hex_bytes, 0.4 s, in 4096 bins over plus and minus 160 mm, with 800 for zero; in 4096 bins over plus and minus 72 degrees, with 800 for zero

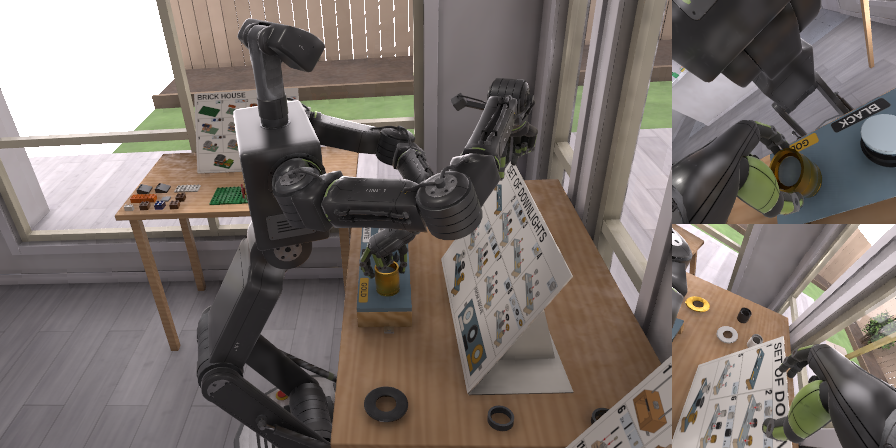R 329 574 1130, -1 100 -1, 47 1 88, 65, tips 15 7 124, 24 87 125, 6 87 126, -10 40 66, -22 39 59. L 53 811 1098, 0 100 1, 100 0 6, 58, tips 13 -10 125, 24 -84 126, 6 -83 125, -10 -42 57, -22 -41 51. Base. Camera 1752, -4 52 85, 100 8 0

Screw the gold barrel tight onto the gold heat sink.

80380E80180080080050C80080080080080080080080080080080080080080080080881B8177F78002D957B80581380080080080080080080080180B84680581784D800800800
